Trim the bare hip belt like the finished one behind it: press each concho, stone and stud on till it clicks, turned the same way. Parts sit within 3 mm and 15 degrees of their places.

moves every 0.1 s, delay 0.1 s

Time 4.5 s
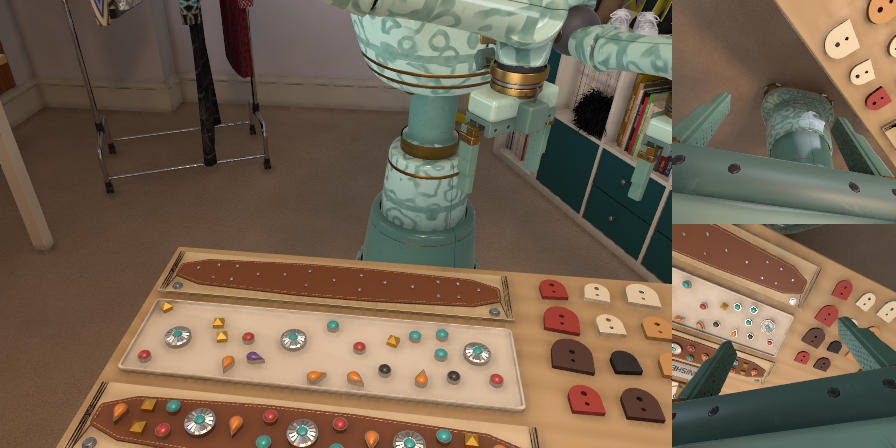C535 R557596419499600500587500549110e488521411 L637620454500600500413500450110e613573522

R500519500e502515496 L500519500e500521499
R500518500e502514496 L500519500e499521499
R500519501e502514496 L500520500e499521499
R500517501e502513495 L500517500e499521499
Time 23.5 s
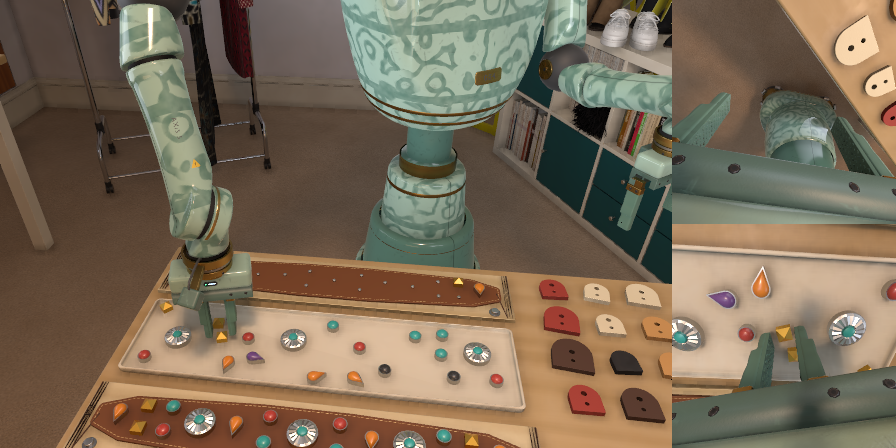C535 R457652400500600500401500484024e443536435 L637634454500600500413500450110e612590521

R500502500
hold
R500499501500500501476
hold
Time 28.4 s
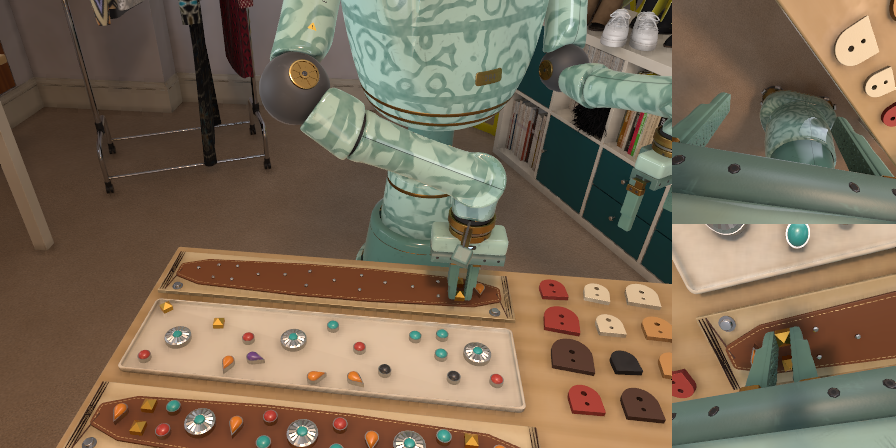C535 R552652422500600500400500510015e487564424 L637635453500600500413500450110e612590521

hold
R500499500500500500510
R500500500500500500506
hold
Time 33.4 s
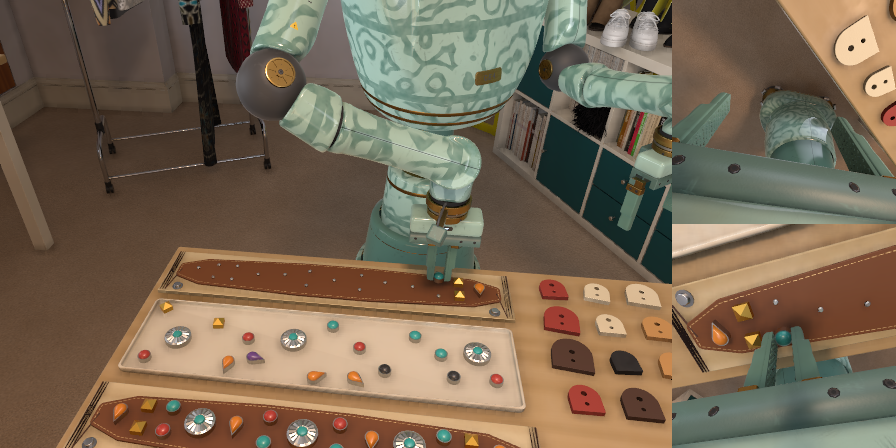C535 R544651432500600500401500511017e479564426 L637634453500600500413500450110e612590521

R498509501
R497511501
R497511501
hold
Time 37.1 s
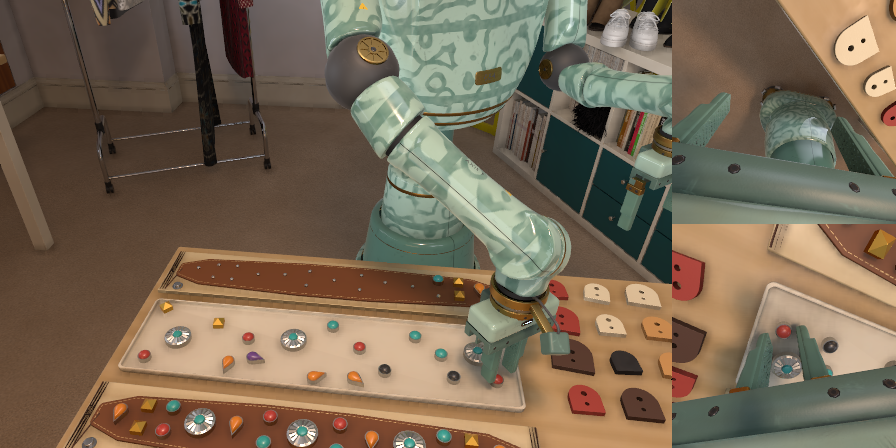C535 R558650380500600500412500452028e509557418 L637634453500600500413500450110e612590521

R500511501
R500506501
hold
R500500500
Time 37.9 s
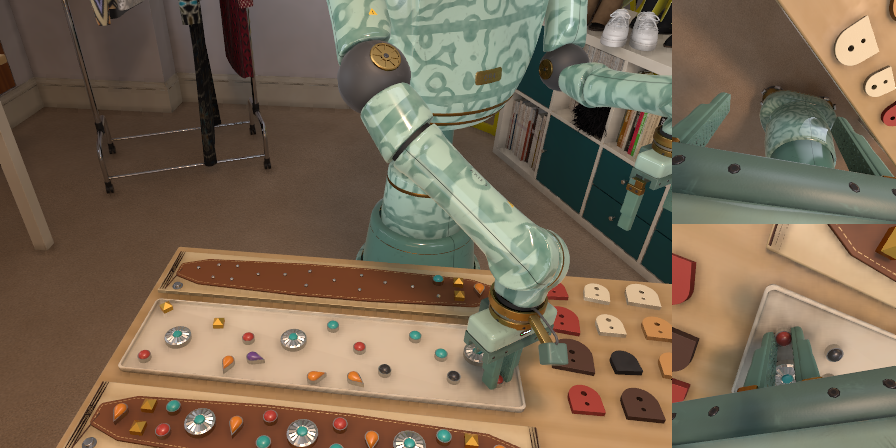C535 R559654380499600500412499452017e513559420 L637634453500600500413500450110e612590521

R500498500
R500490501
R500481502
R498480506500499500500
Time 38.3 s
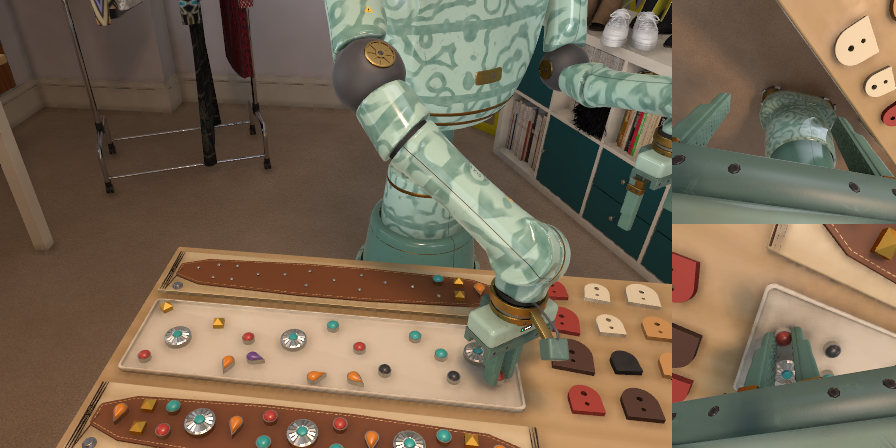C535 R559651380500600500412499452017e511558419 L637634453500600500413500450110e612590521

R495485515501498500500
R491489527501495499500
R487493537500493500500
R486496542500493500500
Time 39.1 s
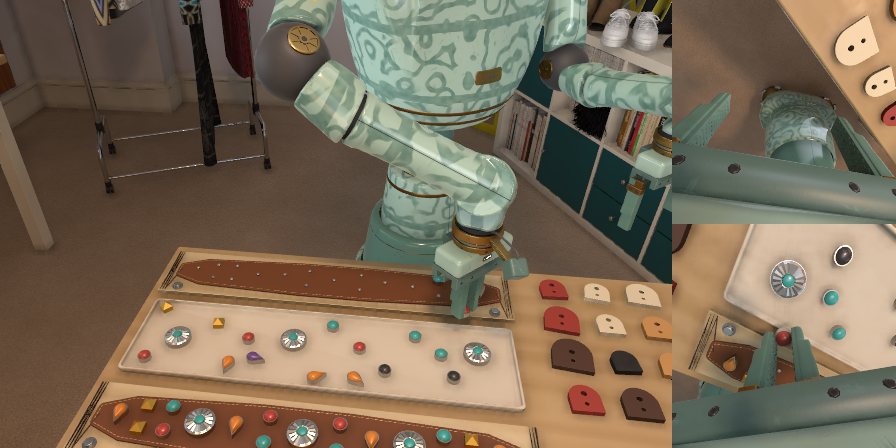C535 R549644408500600500421500438017e488553416 L637634453500600500413500450110e612590521

R488502538500493500500
R490505528500495500500
R494507517501497500500
R497508509
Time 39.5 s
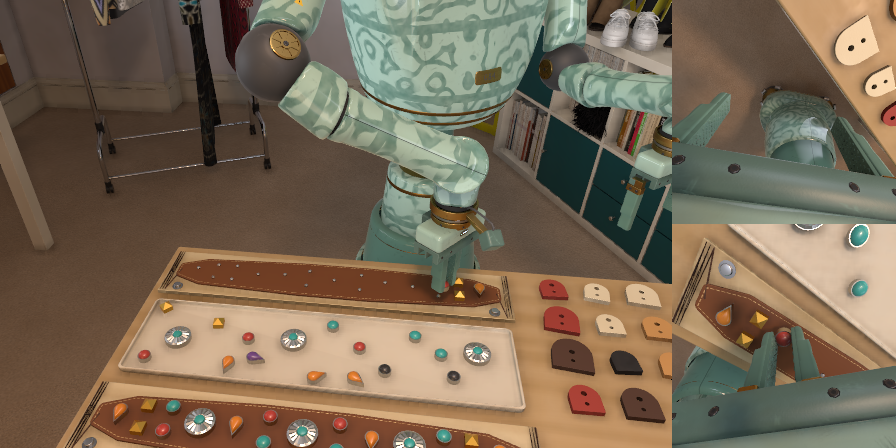C535 R544646422500600500427500432017e481554418 L637634454500600500413500450110e612590521

R499508503
R500506500
hold
hold
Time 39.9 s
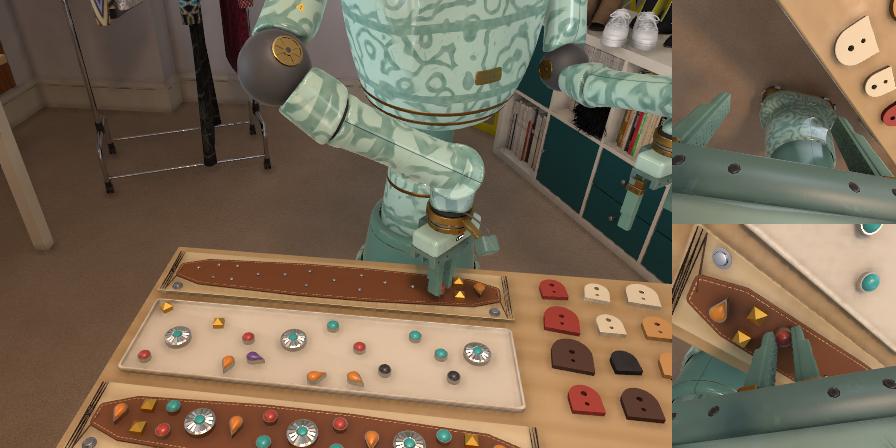C535 R543649423500600500427500431017e482556420 L637634453500600500413500450110e612590521

hold
R500503501
R500507501
R499510501
R499510500
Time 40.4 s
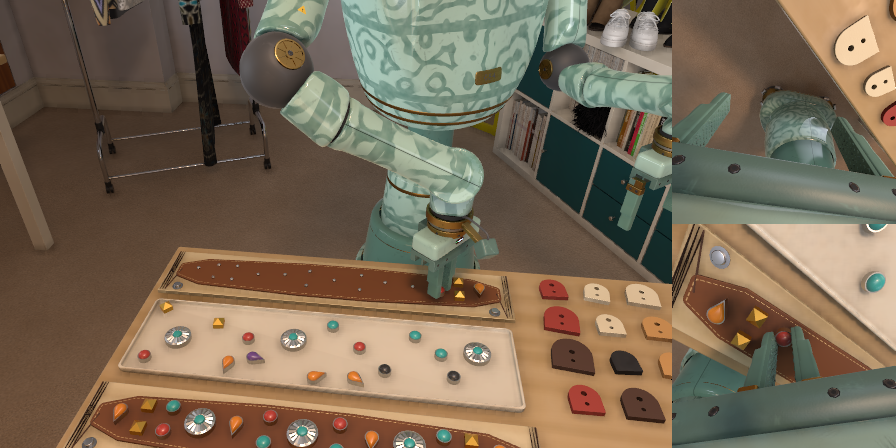C535 R543651423500600501427500431017e482557420 L637634453500600500413500450110e612590521

R499509501
R498511501
hold
R498511502
hold
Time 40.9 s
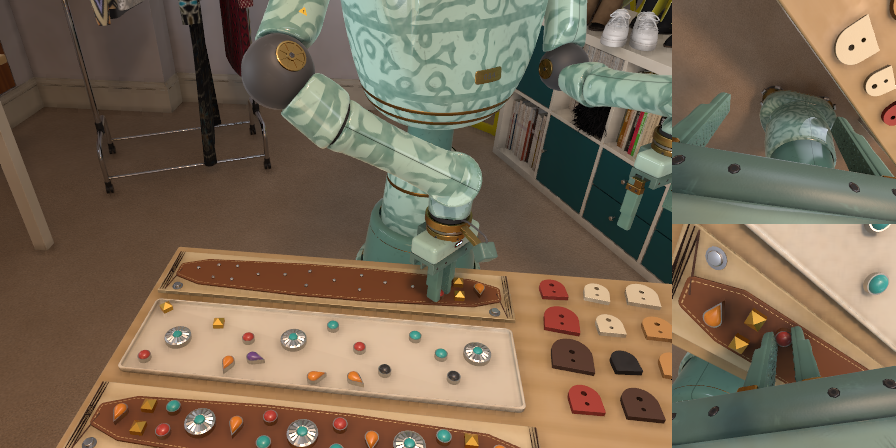C535 R543652423500600500427500431018e482558421 L637634454500600500413500450110e612590521

hold
R499505501
R500499501
R500498501
hold
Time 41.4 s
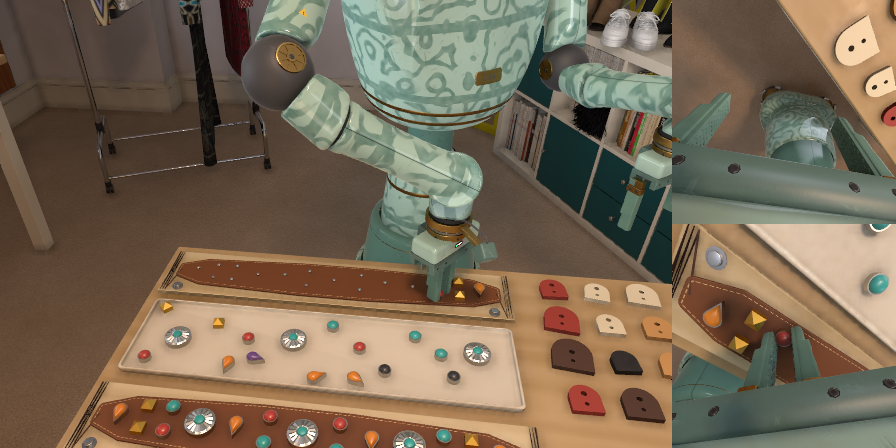C535 R543652423500600500427500431018e482558420 L637635453500600500413500450110e612590521

hold
hold
R500499500500500500510
R500499500500500500507
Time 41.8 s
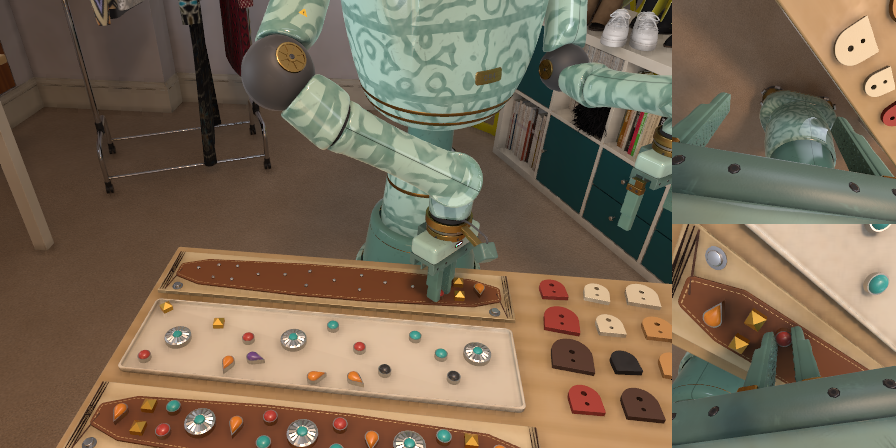C535 R543652423500600500427500431018e482558421 L637634453500600500413500450110e612590521

R500500500
R500499500
R500492500
R500485498500500500524
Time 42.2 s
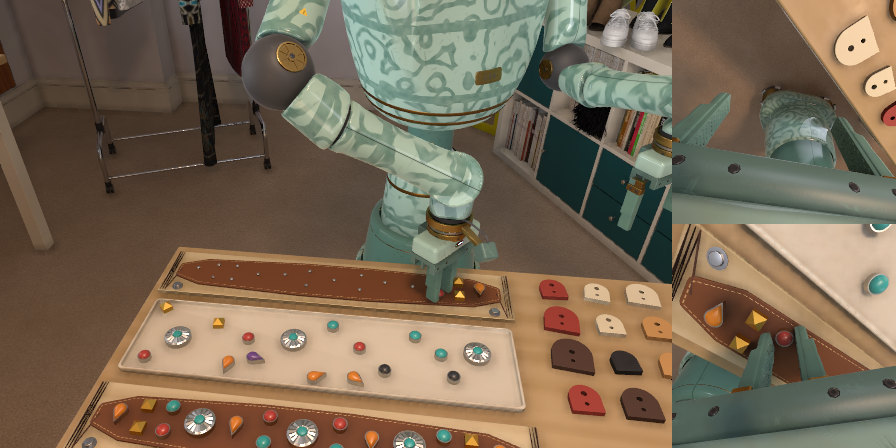C535 R543652423500600500427500431025e483558420 L637634453500600500413500450110e612590521

R503485491
R507488482
R511493467
R516497454
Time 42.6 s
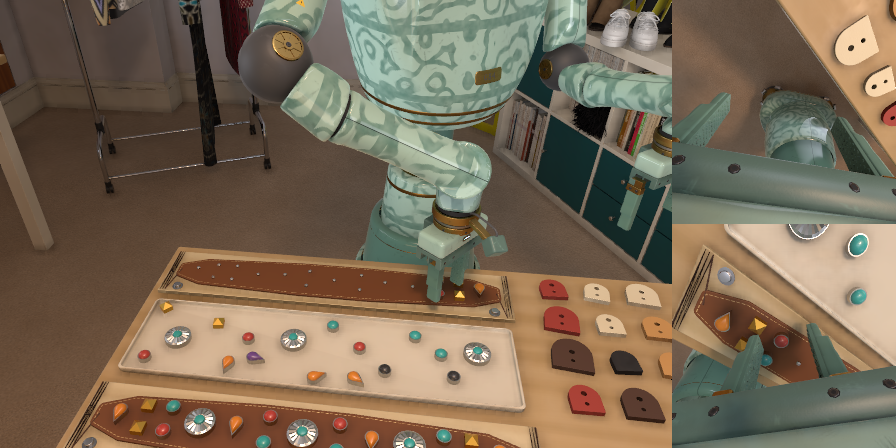C535 R545646417500600500427500431049e482554418 L637634454500600500413500450110e612590521

R517500450
R516502454
R512506465
R507510479
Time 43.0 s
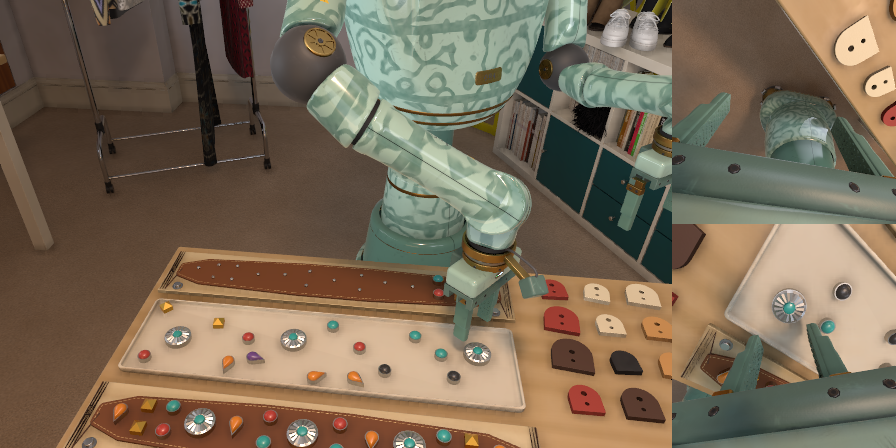C535 R553646397500600501427501431049e492554416 L637634453500600500413500450110e612590521

R502507490
R500502498
hold
hold
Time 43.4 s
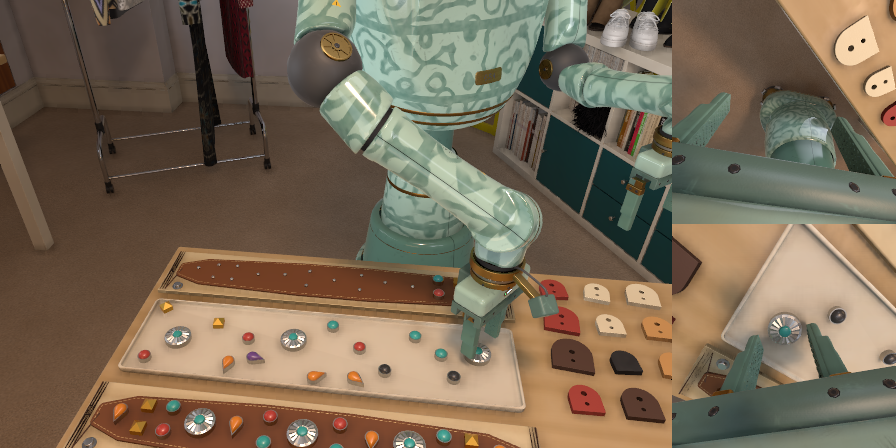C535 R554649393500600501427501431049e497555416 L637634453500600500413500450110e612590521

R499505500
R499509500
R500511501
R500511501
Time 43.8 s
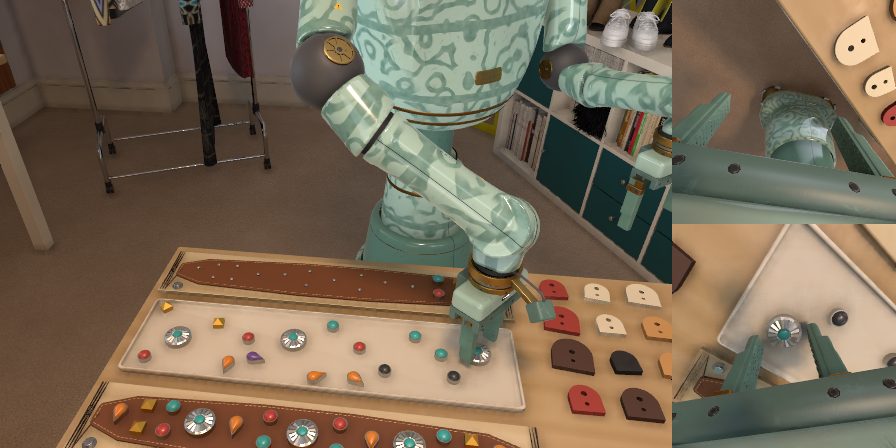C535 R554651393500600500427500431049e498556417 L637634453500600500413500450110e612590521

hold
R500502500
hold
R500499500500500500460
R500499500500500500460
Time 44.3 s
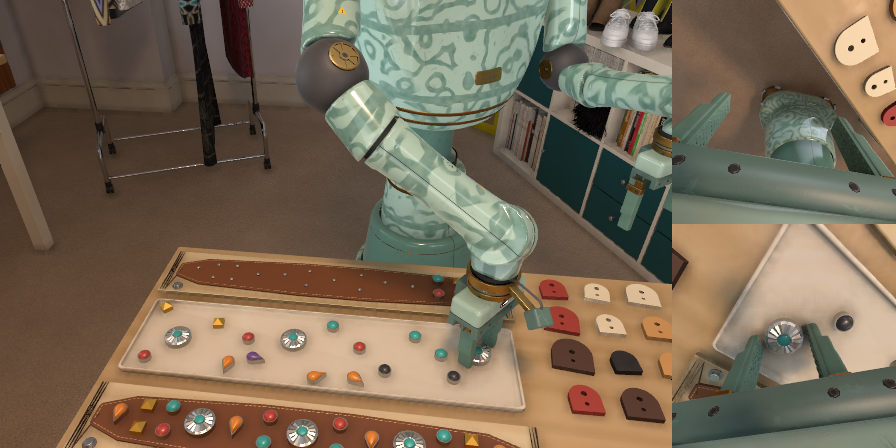C535 R554654393500600500427500431049e499558418 L637634453500600500413500450110e612590521

R500500500500500500461
R500500501
R500498501
R500489500
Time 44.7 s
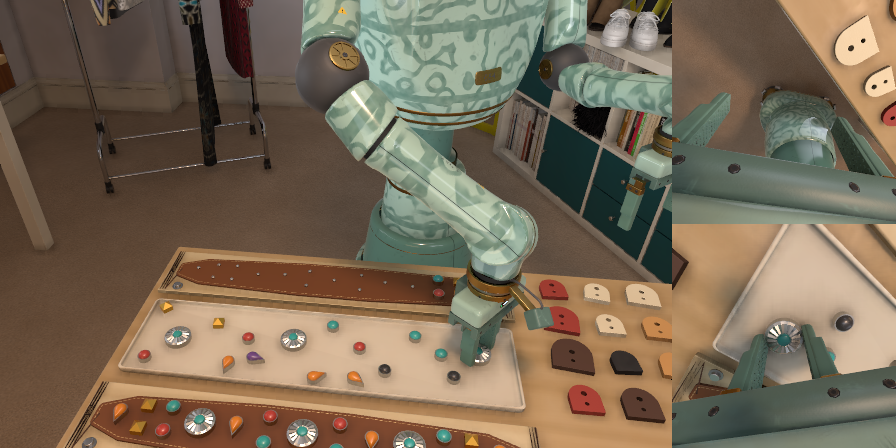C535 R554654393500600500427500431038e499558418 L637634453500600500413500450110e612590521

R500480501
R495480507
R491484516
R484490529
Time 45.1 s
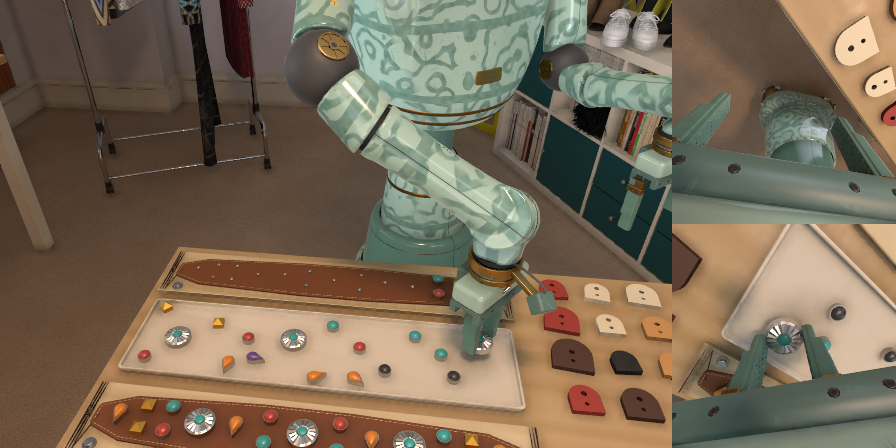C535 R553648394500600500427500431038e495554416 L637634453500600500413500450110e612590521

R478494540500499500500
R475497546e469494504
R474499547
R475500545
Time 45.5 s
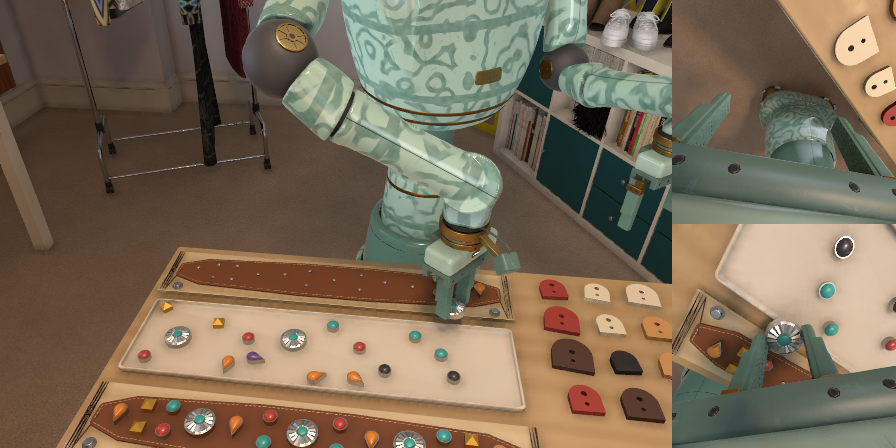C535 R544645410500600500428500431038e482552417 L637634454500600500413500450110e612590521

R477502541
R483505530
R490507518
R495509509
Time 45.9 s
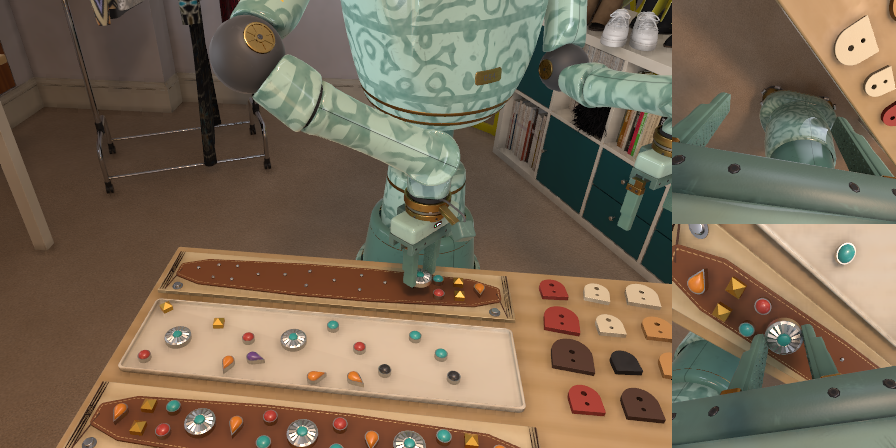C535 R534646427500600500428500431038e473552420 L637634454500600500413500450110e612590521

R499509503
R500506501
hold
hold
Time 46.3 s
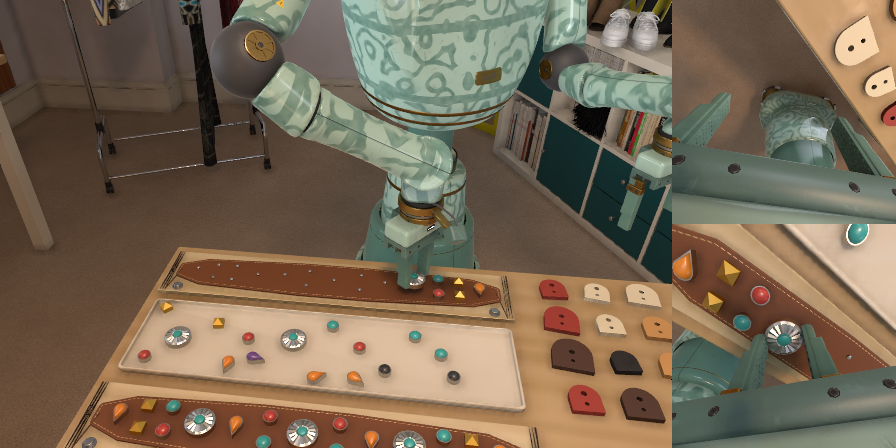C535 R533649429500600500428500431038e473554422 L637634453500600500413500450110e612590521

R500503499
R500507499
R500509500
R499510501
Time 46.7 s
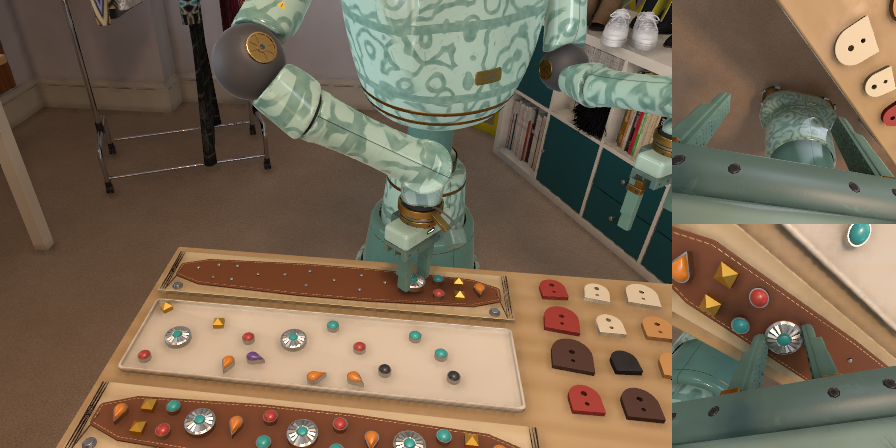C535 R533651429500600500428500431038e473555422 L637634453500600500413500450110e612590521

R499509500
R498511501
R498511501
hold
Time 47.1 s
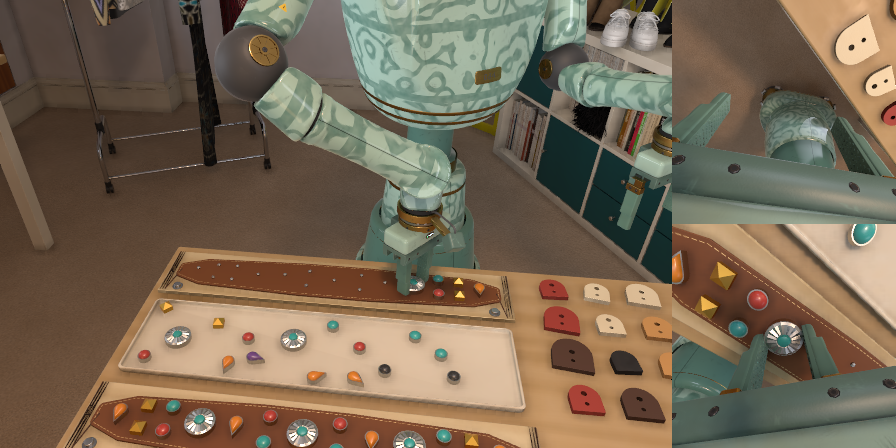C535 R533653429500600500428500431039e474556423 L637634454500600500413500450110e612590521

hold
R499504500
R500500500500500500510
R500500500500500500507
hold
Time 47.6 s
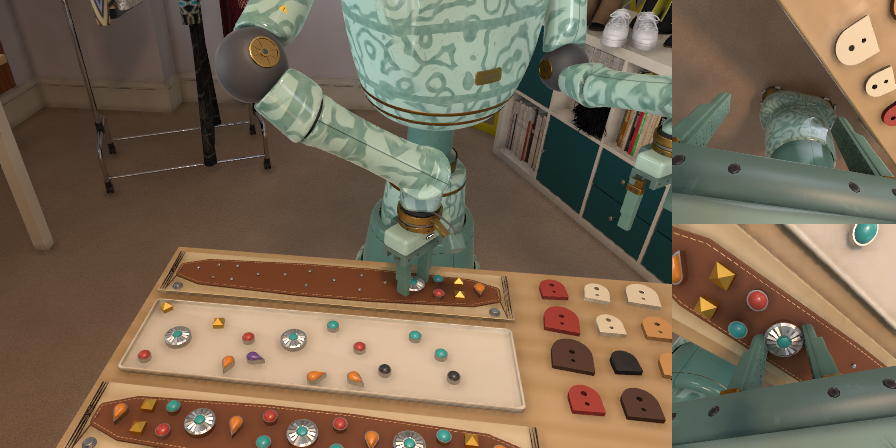C535 R533653429500600500428500431049e474556423 L637634454500600500413500450110e612590521

hold
R500498500
R500492500
R501486500
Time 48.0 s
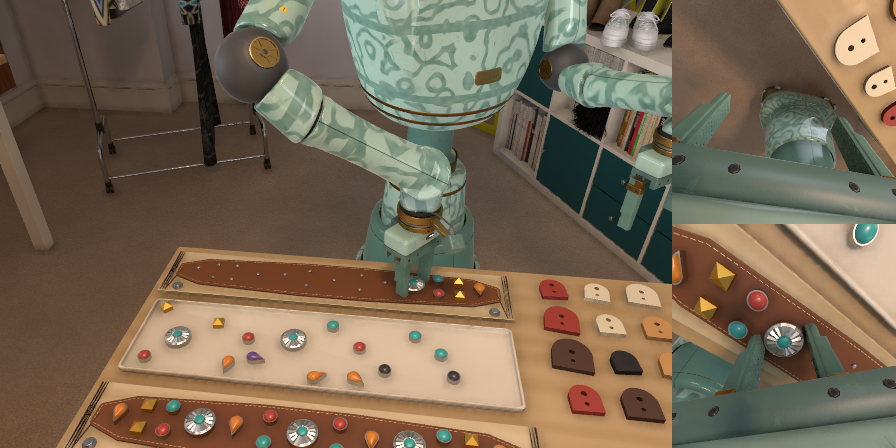C535 R533653429500600500428500431046e474556423 L637634453500600500413500450110e612590521

R501490500
R500496500
hold
R500500500500500500460
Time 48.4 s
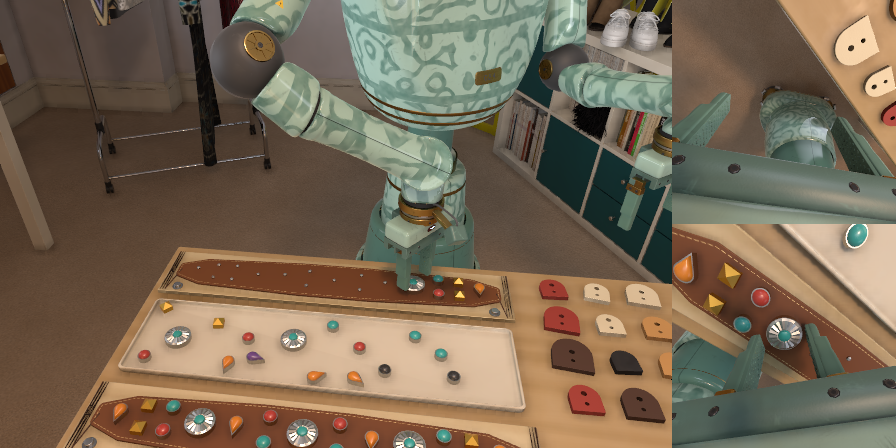C535 R533649429500600500428500431046e473554422 L637634454500600500413500450110e612590521

R500500500500500500460
R500500501500500500460
R500500500500500500487
hold
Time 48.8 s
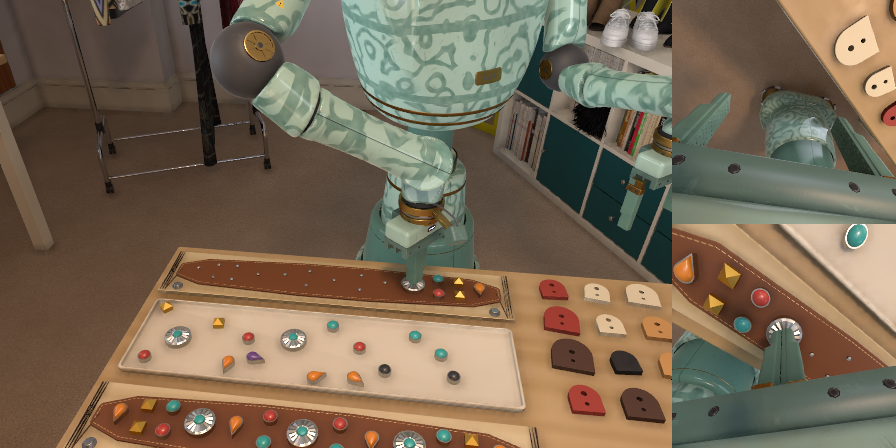C535 R533649429500600500428500431000e473554422 L637634453500600500413500450110e612590521

R499505501
R498510501
R498511501
R497512501
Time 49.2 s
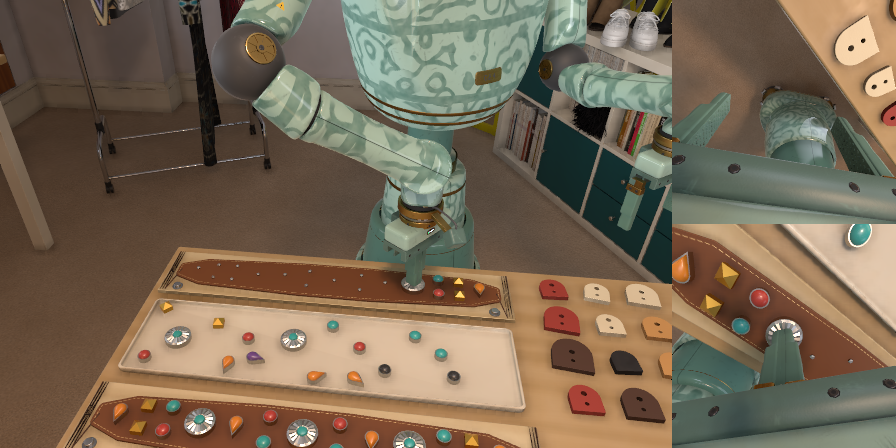C535 R533651429500600500428500431000e473555422 L637634454500600500413500450110e612590521

R497513501
hold
hold
hold
R497502501
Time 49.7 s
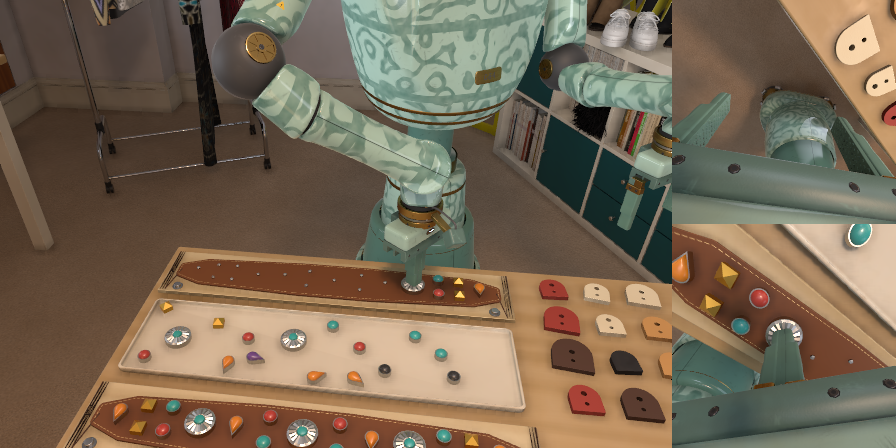C535 R533651429500600500428500431000e473555422 L637634454500600500413500450110e612590521

R497492500500501501526e497493496
R495487493500502500500
R491488484500504500500
R484493471500507500500
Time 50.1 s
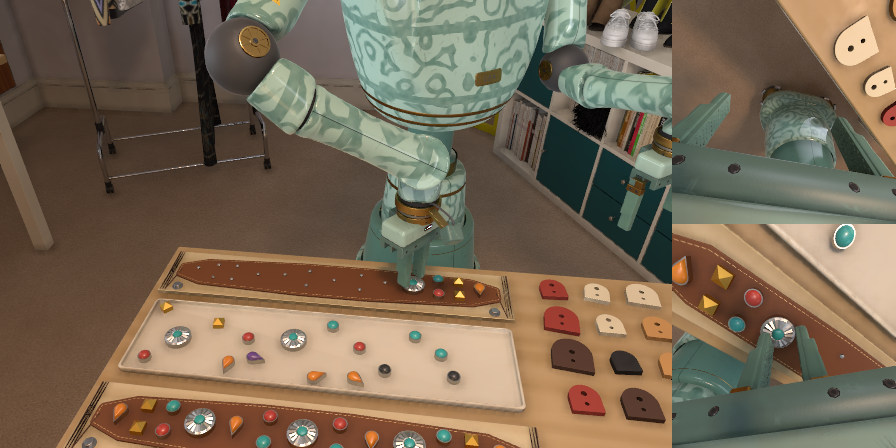C535 R531647427500600500426500432026e472553421 L637634453500600500413500450110e611590521

R478495459500509500500
R475497454500510500500
R475498454500510500500
R475499455500510500500
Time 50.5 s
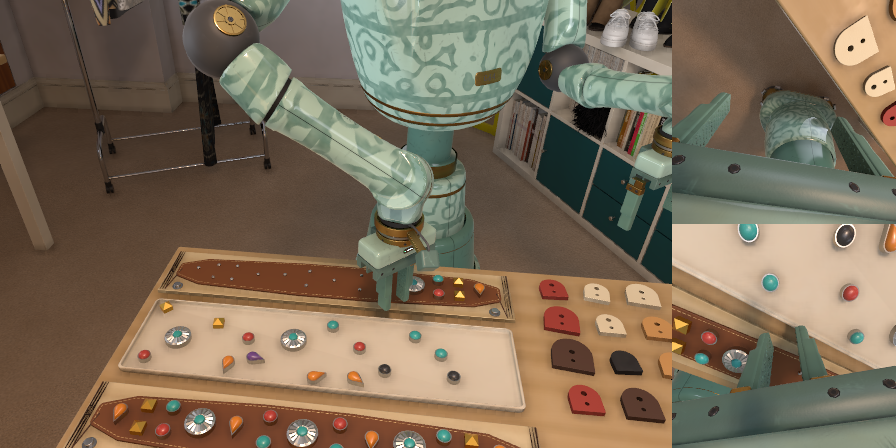C535 R522646409500600500418500443026e466547421 L637634453500600500413500450110e611590521

R475501454500510501500
R475503455499510501500
R478503459499509500500
R484506470499507500500
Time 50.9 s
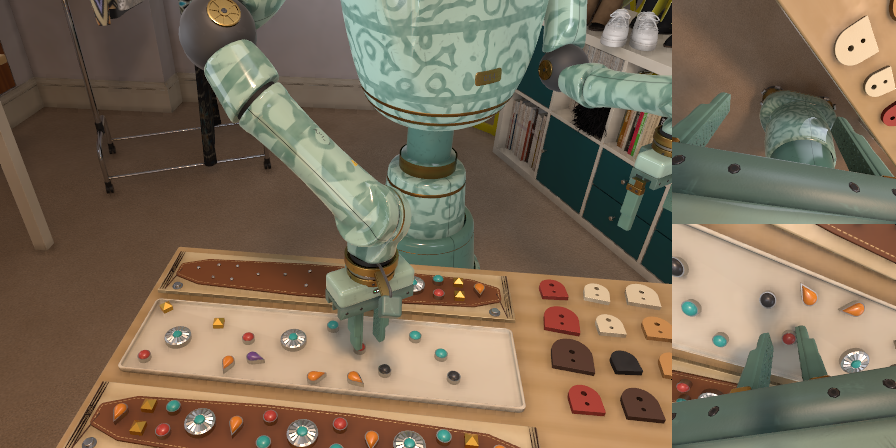C535 R512647389500600500410500457026e465546421 L637634453500600500413500450110e611590521

R490508482500504500500
R495506493
R499502498
hold
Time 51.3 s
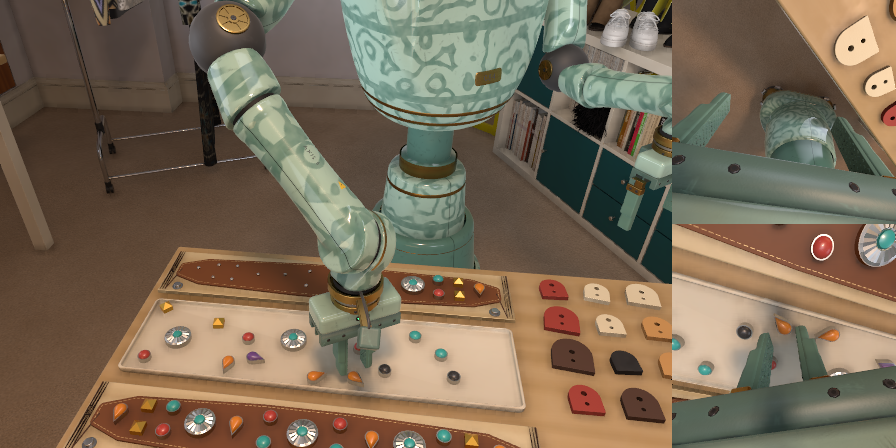C535 R508649381500600501408501461026e468548420 L637634453500600500413500450110e611590521

hold
R500504501
R499509500499499500500
R499511500
R500510501
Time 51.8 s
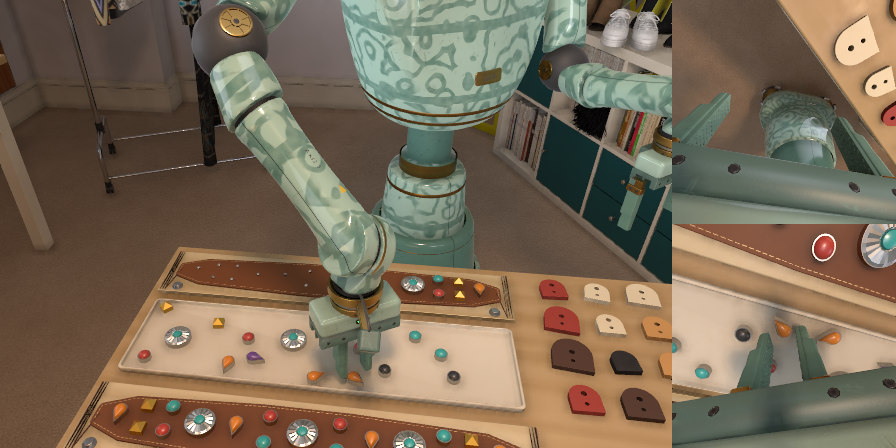C535 R508651381500600500408500461026e469549421 L637634453500600500413500450110e611590521

R500506501
R499502500500500501474
R500500500
hold
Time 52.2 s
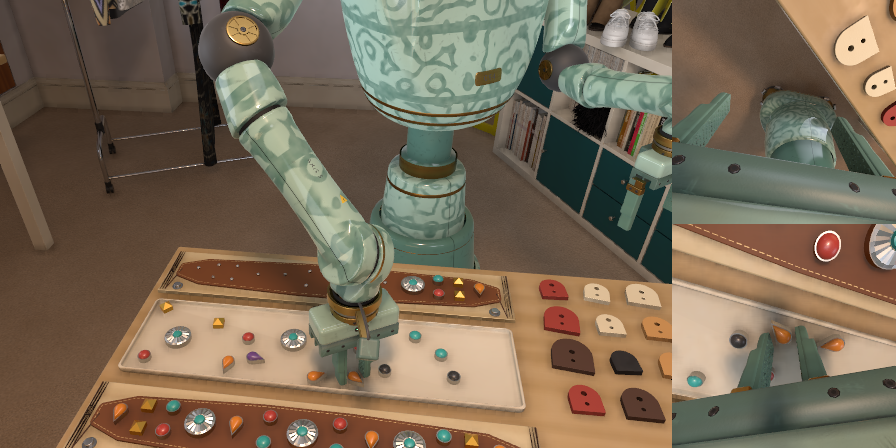C535 R508654381500600500408500460017e470551421 L637634453500600500413500450110e611590521

hold
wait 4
R500498501
R500490500
R500481501
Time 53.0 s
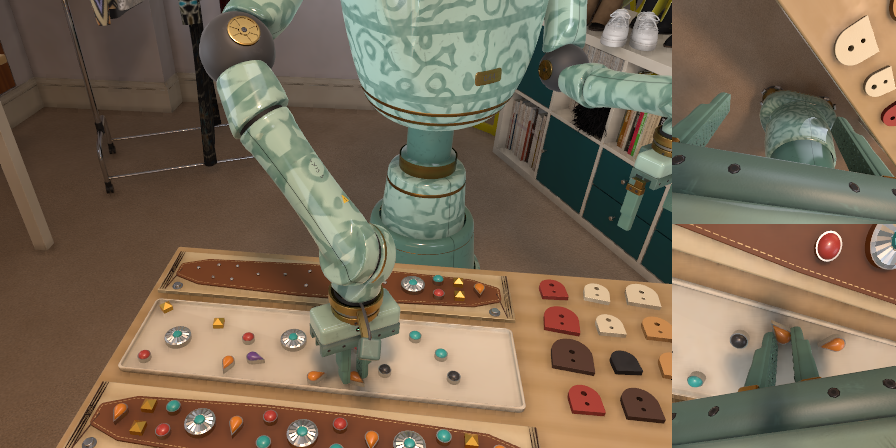C535 R508654381499600500408499460016e470551421 L637634453500600500413500450110e611590521

R502480508500504499500
R505484518500510499500
R510490531500517500500
R514494543501524500500
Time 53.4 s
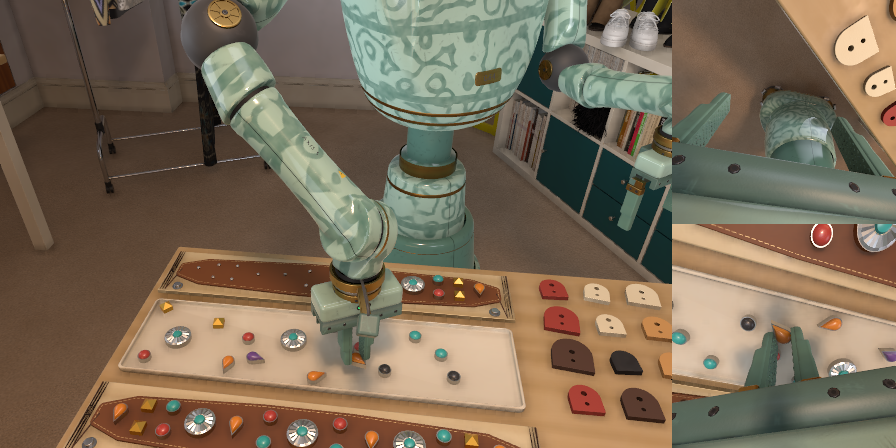C535 R508647384500600499407500464016e465546421 L637634453500600500413500450110e611590521

R515496549500527500500e490500507
R514498550500527500500e492502507
R515500550500527499500e495506507
R515501548501527499500
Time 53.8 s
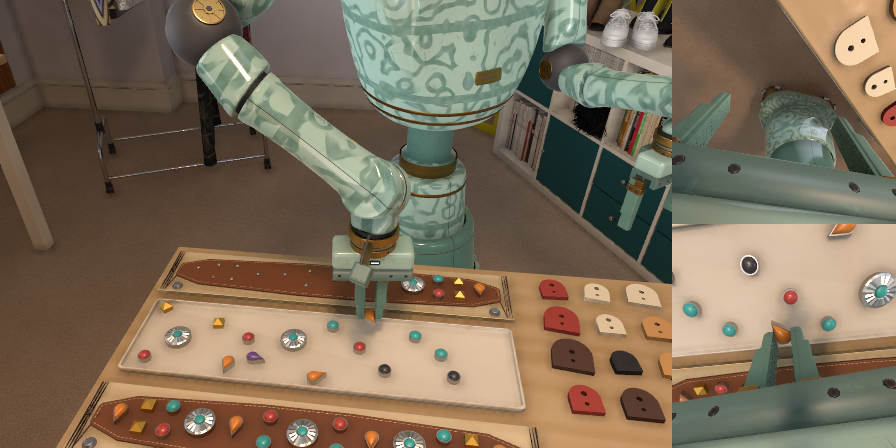C535 R514645406499600499400499505016e460546424 L637634453500600500413500450110e612590521

R514502547501527499500
R513503544500525500500
R510504534500518500500
R506506521500511500500
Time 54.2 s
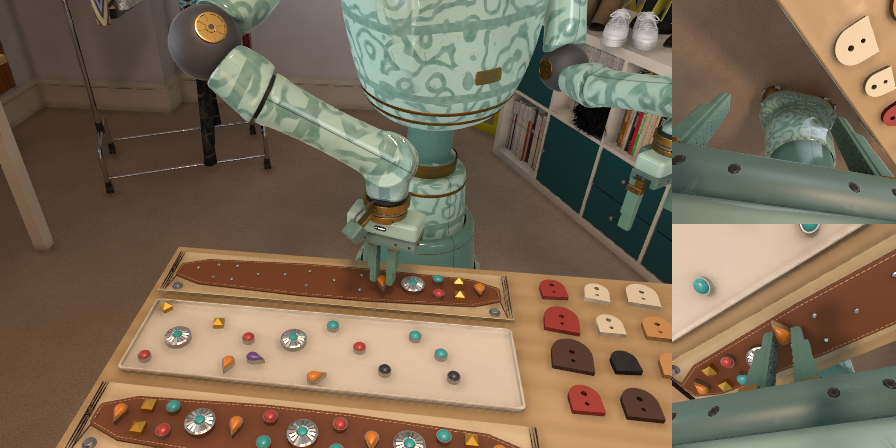C535 R520646426500600500410500543016e459551428 L637634453500600500413500450110e612590521

R503508509501505500500
R500509503
R500506501
hold
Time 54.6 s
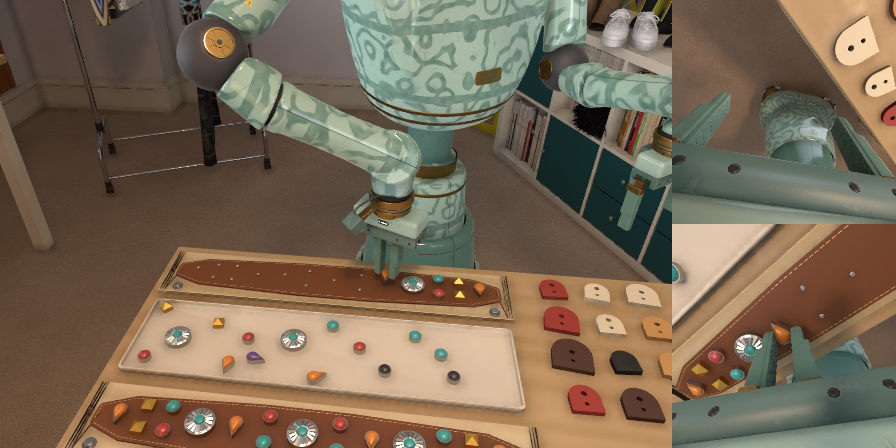C535 R522649432500600500414500552016e461555430 L637634453500600500413500450110e612590521

hold
R499503499500501500500
R499507499
R499510500
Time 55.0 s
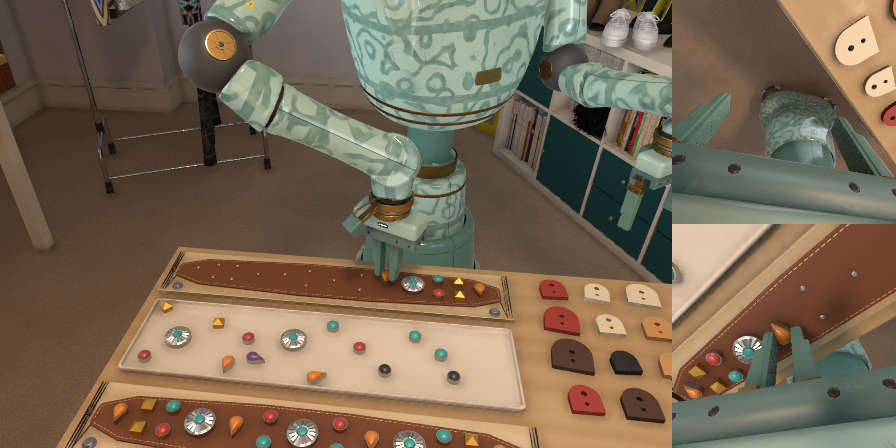C535 R522650432500600500415500552016e461555430 L637634453500600500413500450110e612590521

R498510501
R498509501499500500500
R497512501
R497512501
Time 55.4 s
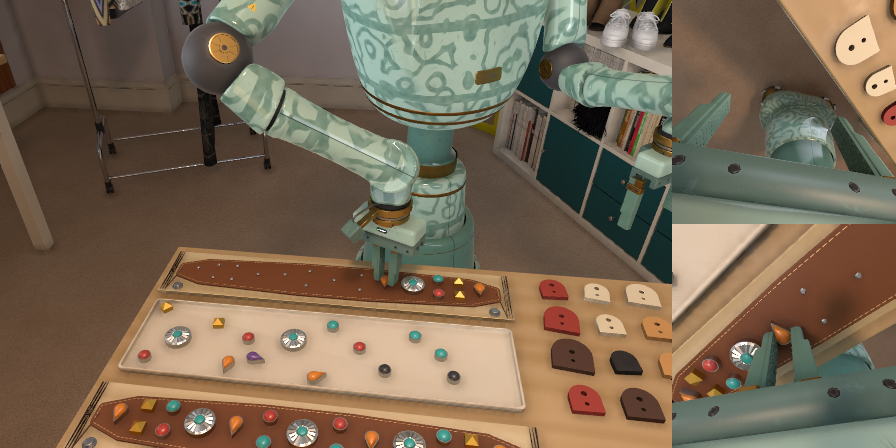C535 R522652432500600499415500552017e461557431 L637634454500600500413500450110e612590521

hold
hold
R498505500
R499500500
R499499500
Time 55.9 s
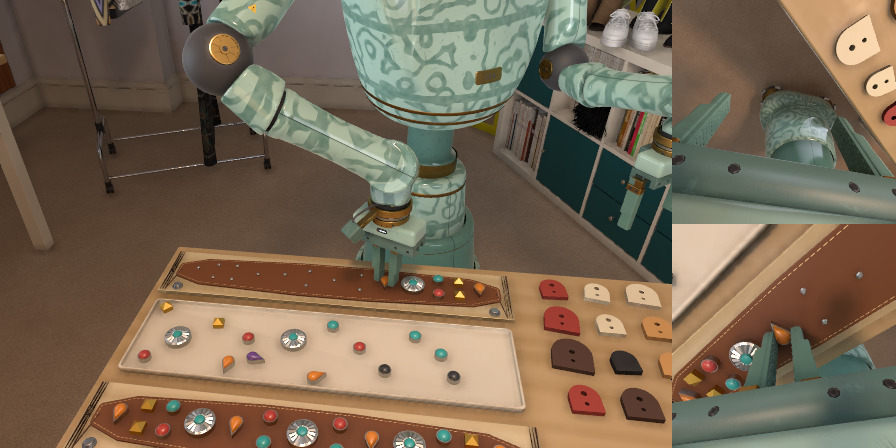C535 R522653432500600499415500552017e461557431 L637635454500600500413500450110e612590521

hold
R499498500
hold
R499499500500500500510
